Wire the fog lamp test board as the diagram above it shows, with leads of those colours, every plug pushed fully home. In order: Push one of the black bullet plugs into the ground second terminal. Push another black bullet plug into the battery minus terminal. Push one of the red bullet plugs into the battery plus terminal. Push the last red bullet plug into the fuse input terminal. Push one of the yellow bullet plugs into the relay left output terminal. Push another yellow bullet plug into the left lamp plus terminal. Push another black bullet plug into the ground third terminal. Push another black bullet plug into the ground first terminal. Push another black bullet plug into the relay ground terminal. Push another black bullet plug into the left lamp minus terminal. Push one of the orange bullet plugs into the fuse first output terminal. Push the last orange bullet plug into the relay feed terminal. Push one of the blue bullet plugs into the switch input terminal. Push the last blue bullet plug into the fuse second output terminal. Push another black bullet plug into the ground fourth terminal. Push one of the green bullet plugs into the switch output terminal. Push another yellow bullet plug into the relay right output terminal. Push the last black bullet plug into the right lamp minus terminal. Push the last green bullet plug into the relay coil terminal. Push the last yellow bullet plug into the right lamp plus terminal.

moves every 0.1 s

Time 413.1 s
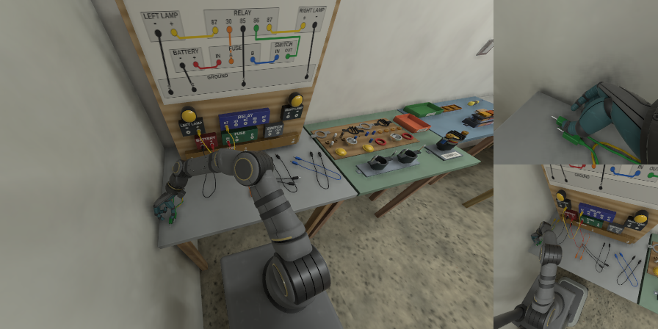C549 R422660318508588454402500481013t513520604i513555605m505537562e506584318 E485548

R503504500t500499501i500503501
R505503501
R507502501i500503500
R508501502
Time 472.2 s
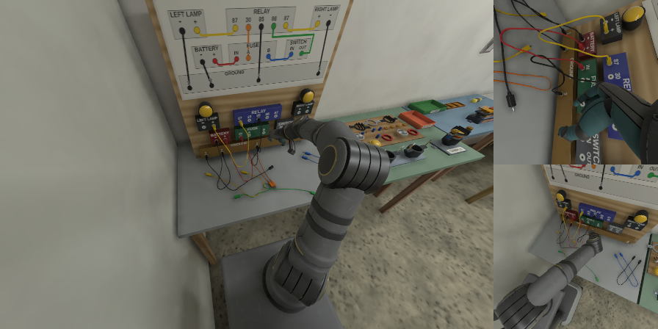C549 R537630395524587542415498553030t512510604i513569606m505537562e548554293 E485548

R495542474512516489500
R495544474511516488500e555522497
R494543476511516488500e558533509
R490539482510514491500e546537519
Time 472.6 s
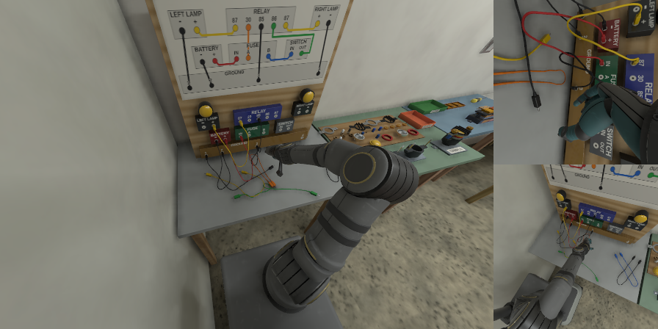C549 R536644387542578546425501567030t512510604i513569606m505537562e561559292 E485548

R488536489508512494500
R490531494505509497500
R492526497
R495517499501503499500
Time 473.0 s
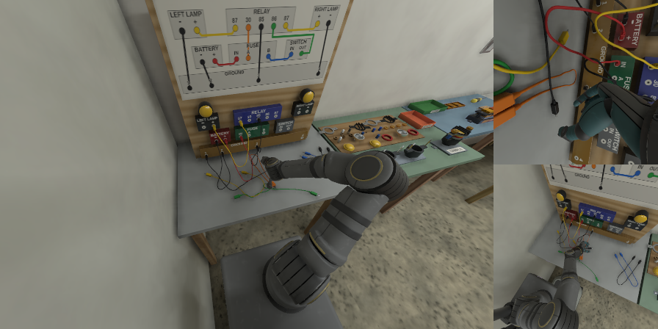C549 R533655384551572546433499575030t512510604i513569606m505537562e568569299 E485548

hold
R499504501500501500500
hold
hold
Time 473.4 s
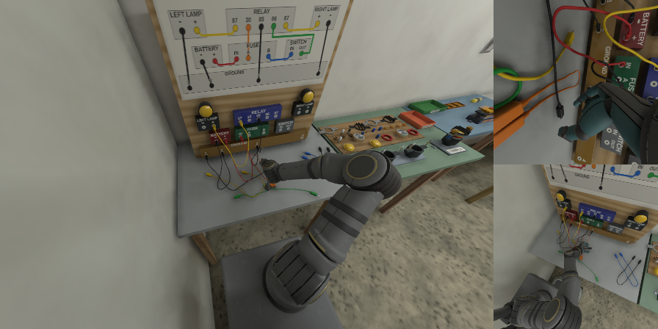C549 R533657384552572546434500576030t512510604i513569606m505537562e568571301 E485548

hold
R500501503500501500500t500504500i500496499
R500503506499502500500t500505500
R500507509499503500500t500505500i500495500
R500510510500503500500t500504500i500495500
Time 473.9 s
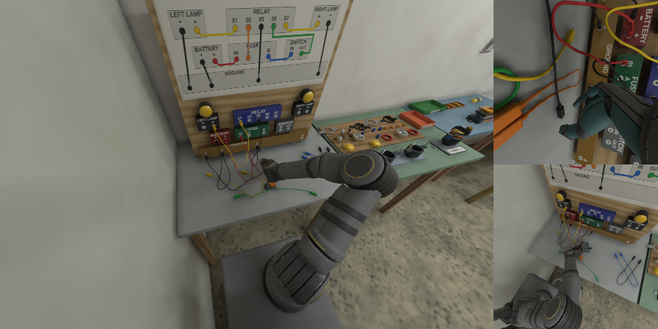C549 R533658385553572545436500577024t513514604i513565605m505537562e568571303 E485548

R500513508500503500500t500504500e502515512
R499514504t500504500i500495500
R500512502t500504500i500496500
R500509500t500504500i500496500
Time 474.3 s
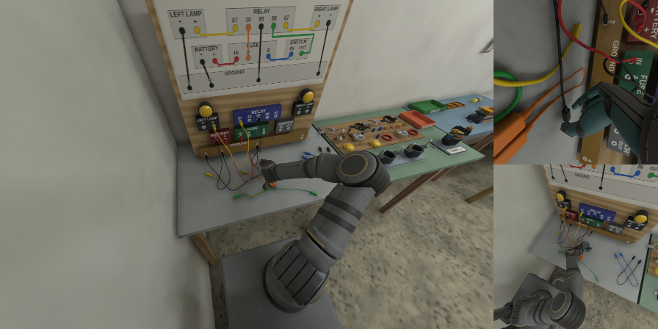C549 R533662387554572543438500578017t513518604i513559605m505537562e568576306 E485548

R500505500t500504500i500496500
R500503500t500504500i500496500
Rt500504500i500496500
Rt500504500i500495500
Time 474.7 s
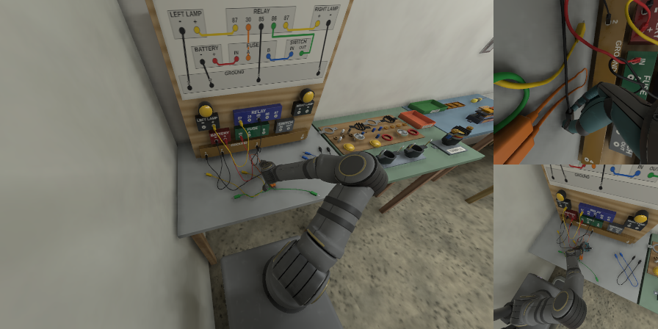C549 R533663387554572543438500578010t513522604i513555605m505537562e569577307 E485548

Rt500504500i500495500
Rt500504500i501495500
Rt500504500i501495500
Rt500505500i501495500
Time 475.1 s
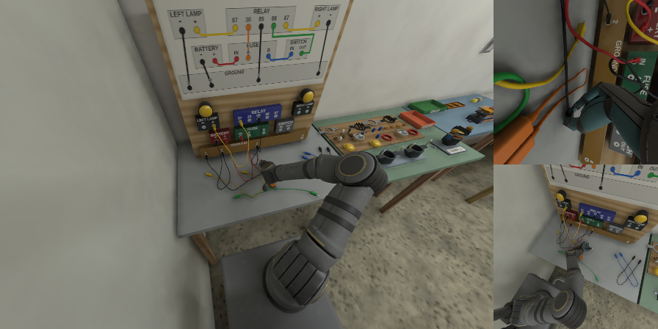C549 R533663387554572543438500578004t513527605i513549606m505537562e569577307 E485548

Rt500502499i500498499
Rt501506498i501494497m500500499
Rt501510496i502489495m500500497
Rt501512496i502488496
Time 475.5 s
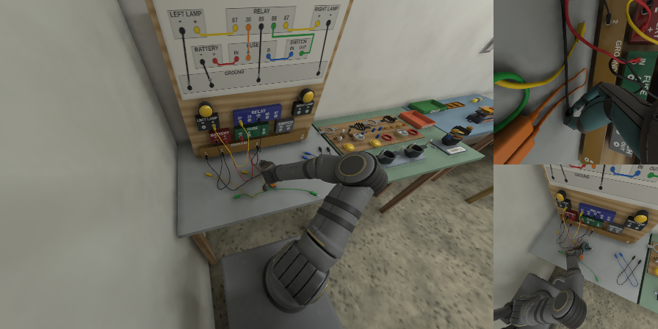C549 R533663387554572543438500578002t513528604i514548605m506537561e569577307 E485548

Rm500500497
Ri501489496m500500497
R501497499500499500500
R502492497500497500500m500500497
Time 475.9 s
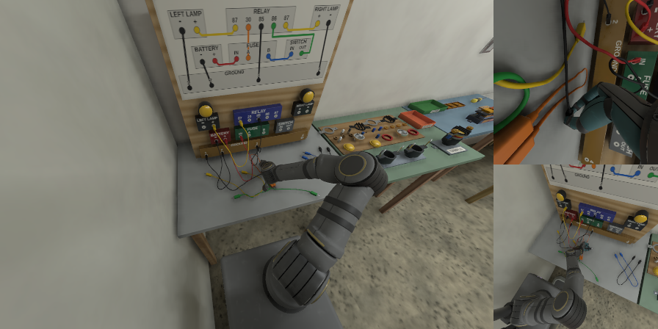C549 R533663387554572543438500578001t513528604i513548605m506537557e569577307 E485548

R505484492500494500500
R507475487500491500500
R508467482499487501500m500500498e506470460
R505461478498482502500
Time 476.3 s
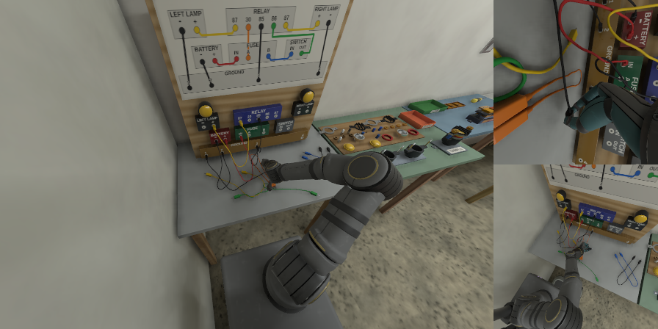C549 R534657384550572548431500573002t513528604i513547605m506537555e570570299 E485548

R500460475496479503500
R494461474495476504500
R490464474493476504500m500501499
R487467475492476504500
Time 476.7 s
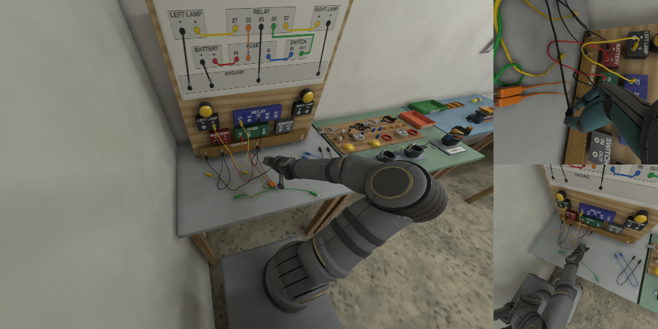C549 R533644377535576555416500554002t513528604i513547605m506537553e568560283 E485548

R486468476491476504500
R484469477490476504500
R484469478490476504500
R482470478490476503500
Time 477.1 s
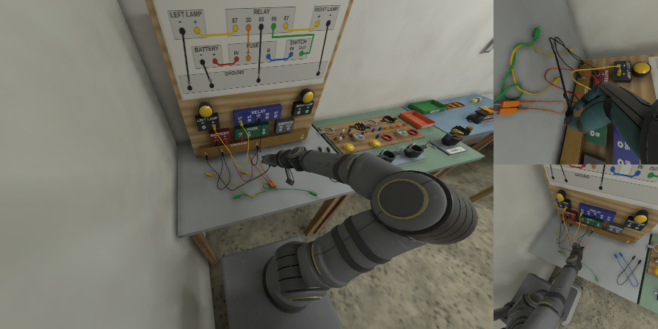C549 R527635369518583554405500531002t513528604i513547605m506538553e563554274 E485548

R480469480490476502500e485492490
R477468481491476501500e485493494
R471466483492475501500e487494499
R464465485493475501500e489495504
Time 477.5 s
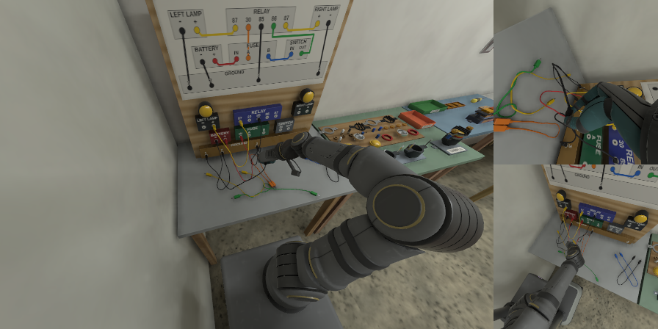C549 R520625362503588548400501505002t513528604i513547605m506538553e558551271 E485548

R456464490496476501500e489496509
R447465496499479500500
R442468503503483501500
R437472510507488502500
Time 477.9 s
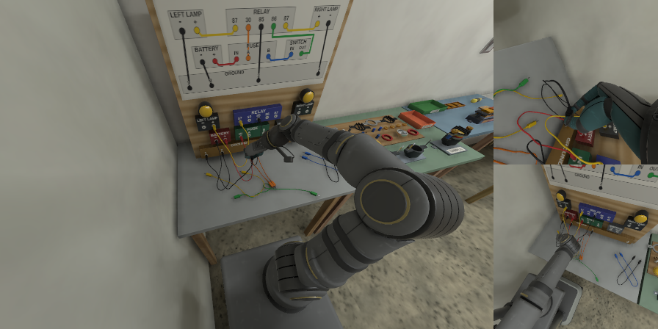C549 R504614360492589545402501481002t513528604i513547605m506538553e554550274 E485548

R436477517510493503500
R435482522513496504500
R436486527514499504500
R437489531514500504500
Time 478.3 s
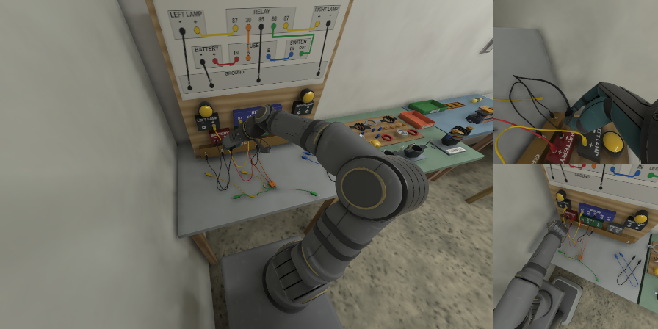C549 R484608366486583554403500475002t513528604i513547605m506538553e549550282 E485548

R440492536513500504500
R443496540512500503500
R452503542509500503500
R462509544
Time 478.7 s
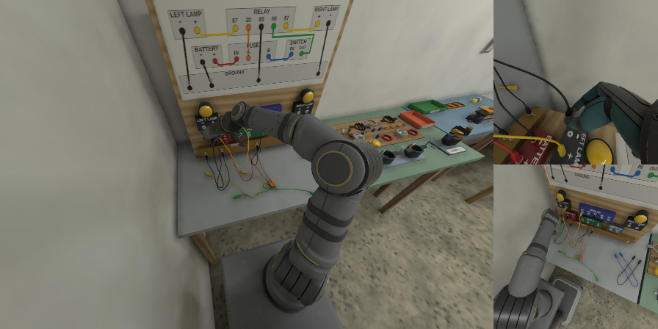C549 R466605378483575564403500474002t513528604i513547605m506538553e544554295 E485548

R473514542502500501500
R481515538500500500500
R487514531
R492511523499500499500
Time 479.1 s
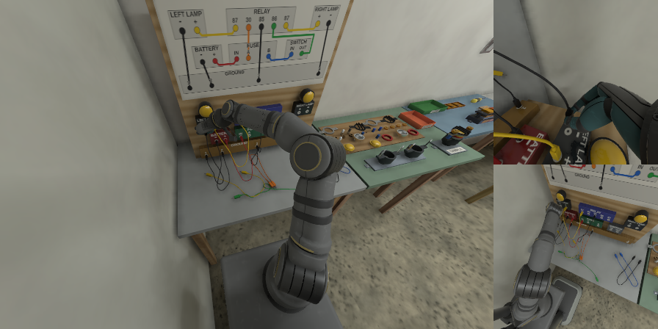C549 R458609390482574565403500474002t513528604i513547605m506538553e538562307 E485548

R495507515
R498504508
hold
hold
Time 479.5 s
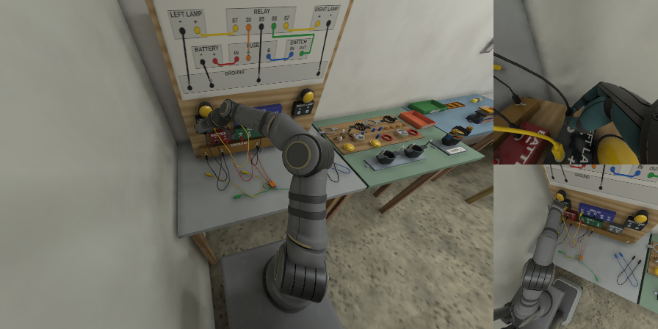C549 R456611394483575564403500474002t513528604i513547605m506538553e536564310 E485548

hold
hold
hold
hold
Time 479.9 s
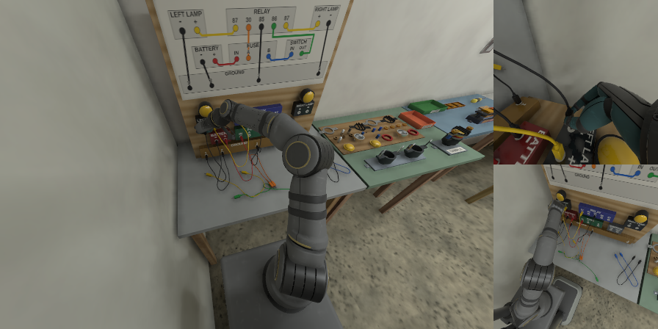C549 R456611394483574564403500474002t513528604i513547605m506538553e536564310 E485548

hold
R501500500
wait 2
R501499501
R500499503
R499499505
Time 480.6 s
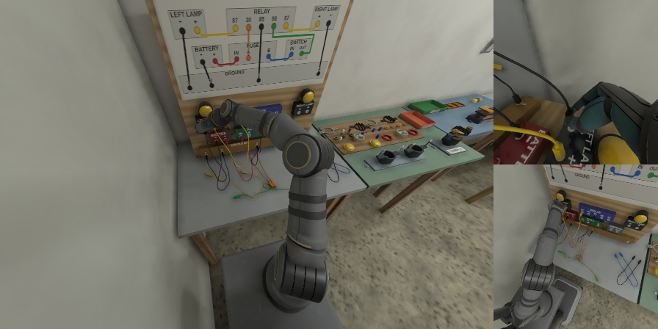C549 R457611394483574564403500474002t513528604i513547605m506538553e536565311 E485548

R498499506
R498500507
R499500507
R499500506
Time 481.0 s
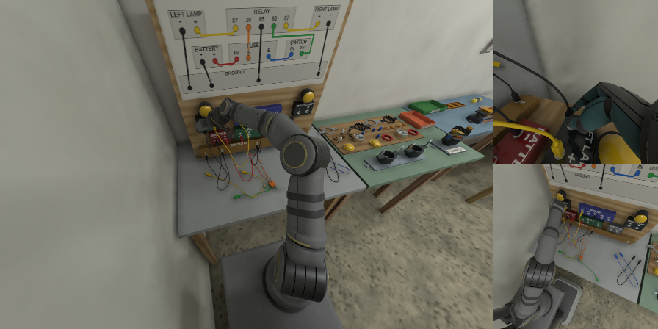C549 R456611396483575564403500474002t513528604i513547605m506538553e534566312 E485548

hold
hold
R501500502
hold
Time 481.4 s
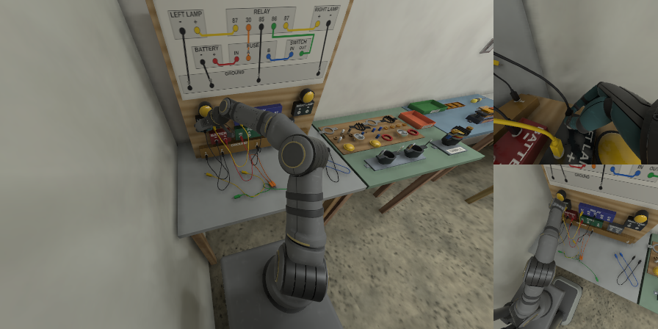C549 R456611397483575564403500474002t513528604i513547605m506538553e534567313 E485548

hold
R500501505t502518493i503483492
R500502508t503527488i505475486
R499502510
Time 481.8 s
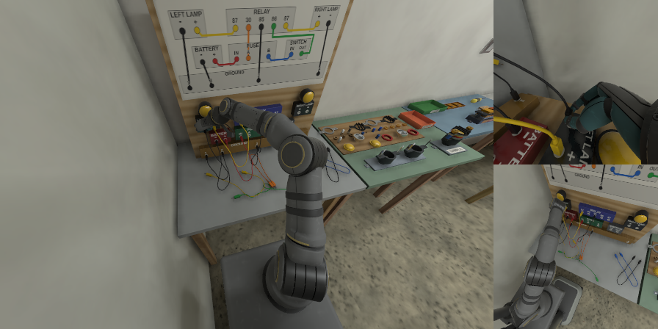C549 R456611398483575564403500474001t513529604i516547605m506538553e534567313 E485548

R499501511t503527487i503474485
R500501511i504475486
R501500511
R502501512
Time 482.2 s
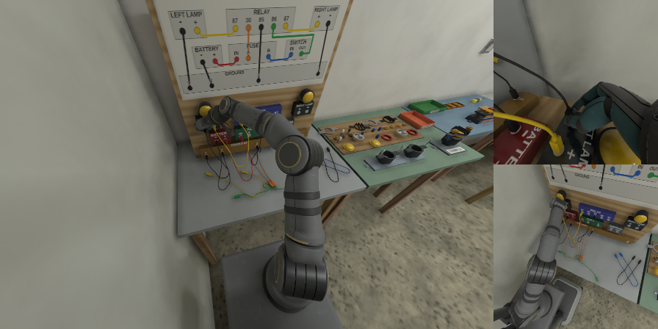C549 R455611400482575564404500473001t514529604i514547605m506538553e533569315 E485548

R503502513
R503502514
R504502515
hold
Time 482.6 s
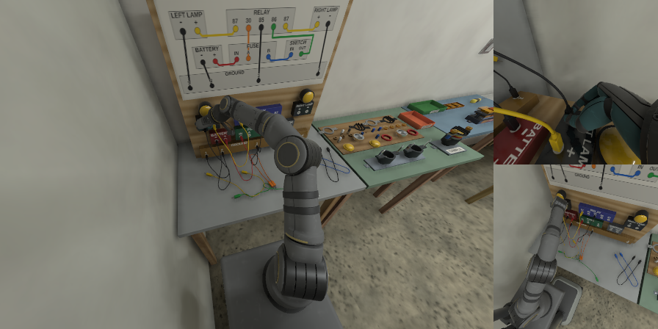C549 R455611401482575564404500473000t516530603i514548605m506538553e532570317 E485548

R504503513
hold
hold
hold
R503503506t500513495i502485494
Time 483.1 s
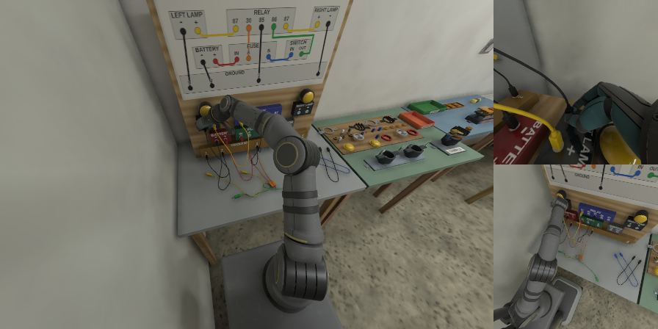C549 R455611402482575564404500473000t516531603i514549605m506538553e532571317 E485548

R502503503t500499500i500499500
R501503501i500501500
R500502499t500498500
Rt500497500i500500499
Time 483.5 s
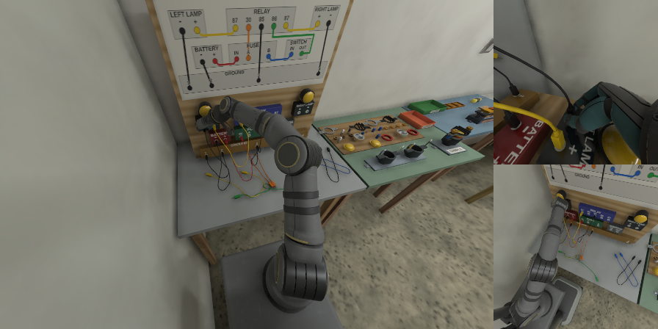C549 R455612401483574564403500474003t516529603i513553606m506538553e532570315 E485548

R500500496t500497500i500501499
R502497494500501500500t499491501i500508500m500499503
R503493490499502500500t498486501i500515499m500500505
R505488482498505500500t498484501i500515500m500500505
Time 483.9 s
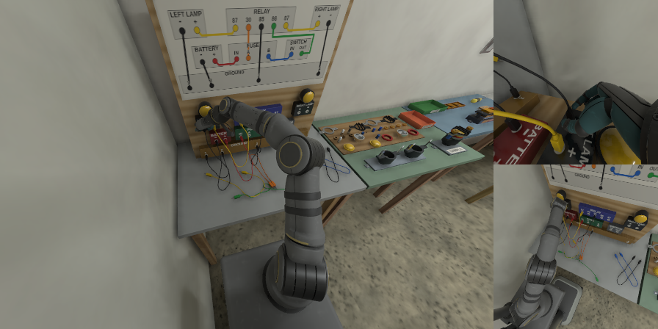C549 R456611398484575564403500475019t515519604i513563605m506537556e533568314 E485548

R506484476497509500500t498489501i500509500m500500505
R504483473496514500500m500499504
R503484475495519499500t499497500m500499504
R500486480494522499500
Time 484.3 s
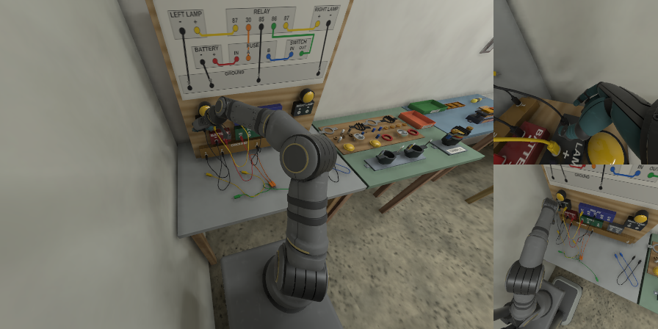C549 R457606391494578563400500490030t513510605i513569605m506536562e533559305 E485548

R499487484493523500500
R498488487493523501500
R498489489493524501500
R497490490493524501500
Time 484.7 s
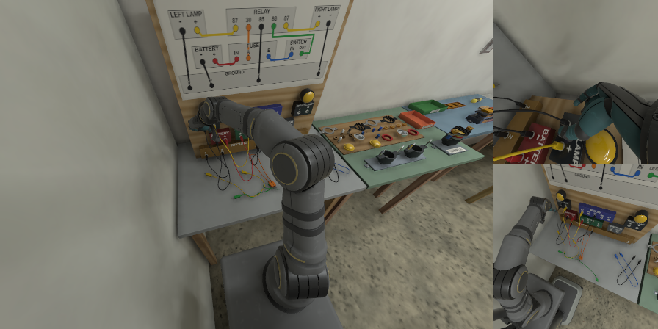C549 R457603386509582556401500516030t513510604i513569605m506536562e526554296 E485548

R497491491494524501500
R497492492494524502500
R497494493494525502500
R497497493494525503500
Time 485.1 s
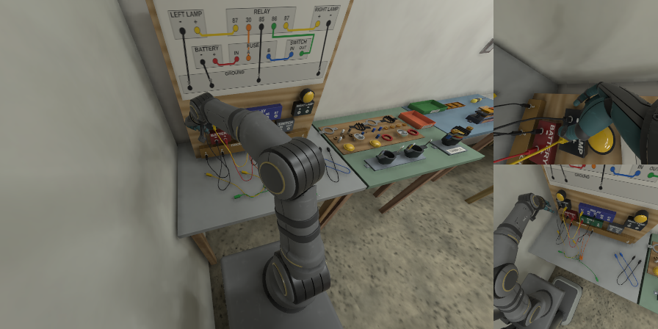C549 R456601383521586546409500541030t513510604i513569605m506536562e520553292 E485548

R497499493495525503500
R497502493495525504500
R497505494495525504500
R497508495495524504500
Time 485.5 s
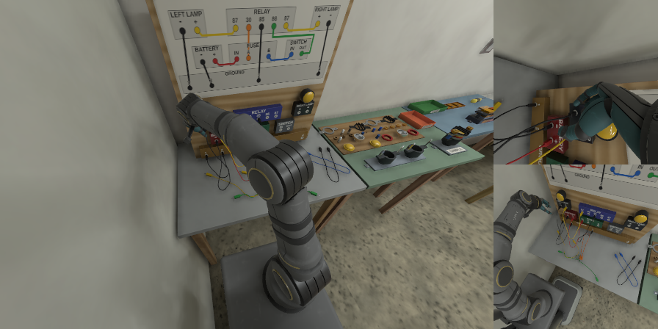C549 R455602380528589535423500564030t513510604i513569605m506536562e516553290 E485548

R497512495496524504500
R497516495496524505500
R498519495496525505500
R498524496496525505500
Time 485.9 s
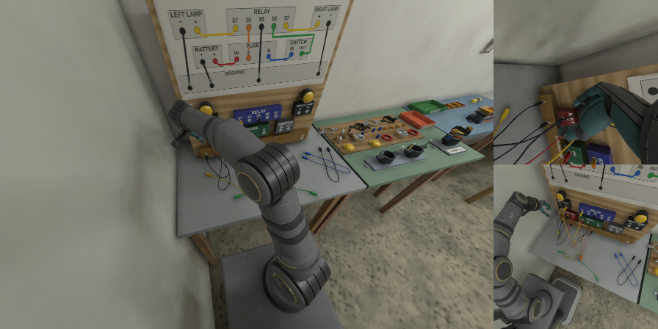C549 R454606379531592524440500580030t513510604i513569605m506536562e511555291 E485548

R498529496497524505500
R497534497497524506500
R497537497498524506500
R497539497498524506500
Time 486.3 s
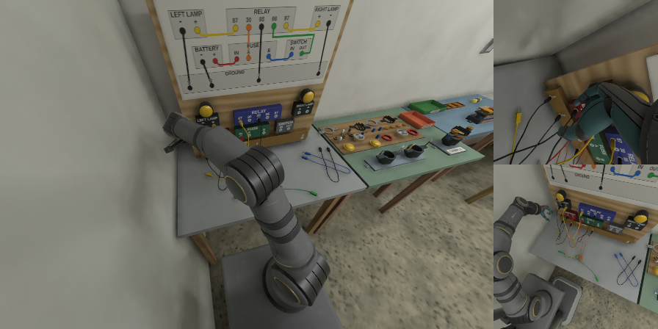C549 R453618377530595511466500594030t513510604i513569605m506536562e505558292 E485548

R497541497498524506500
R498541497498524506500
R498541497499524507500
R498541496500524507500
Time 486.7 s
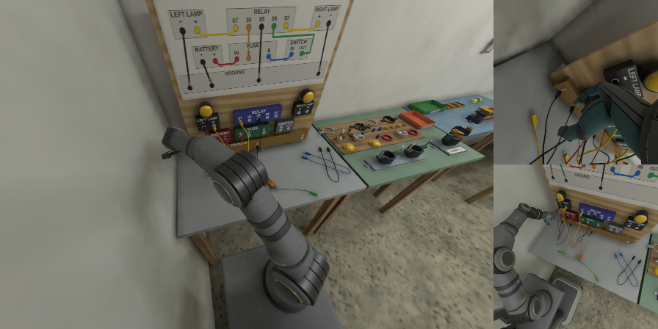C549 R452631375525597502492500600030t513510604i513569605m506536562e499563294 E485548

R499541497500524507500
R499542497500524506500
R501543498501524506500
R502543499501523506500
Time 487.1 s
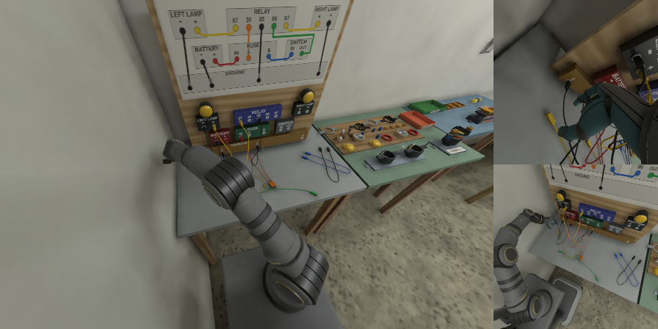C549 R451645374518598496519500598030t513510604i513569605m506536562e493570296 E485548

R504540501501520505500
R505533503501516504500
R505525503501511503500
R504515502
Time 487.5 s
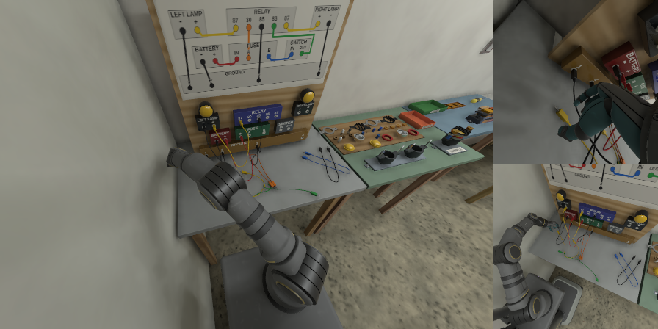C549 R452655375513599495535500594030t513510604i513569605m506536562e489576299 E485548

hold
hold
hold
hold
R503501502t500503500i500497500
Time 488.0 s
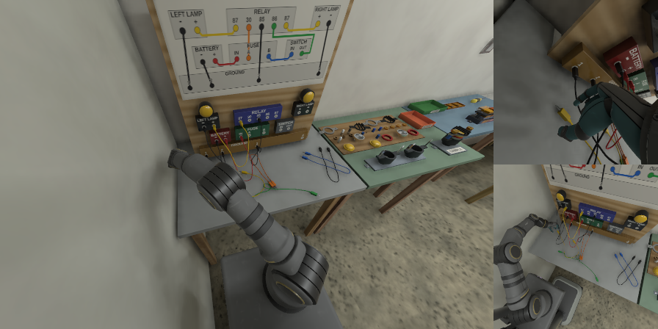C549 R453657375513599495537500593030t513510604i513569605m506536562e488577299 E485548

R505503503t500506500i500495500
R507508505
R508511505500499500500t500505500i500495500
R507514504t500504500i500495500
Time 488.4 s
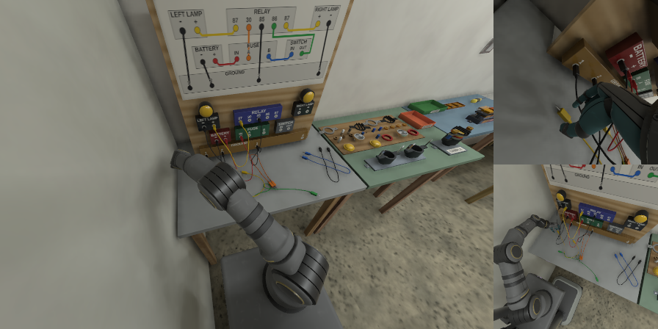C549 R454659376513599495536500593022t513515604i513564605m506536562e488578300 E485548

R505514503t500504500
R503512501t499504500i499496500
R501509501t499504500i499496500
Rt500504500i500495500
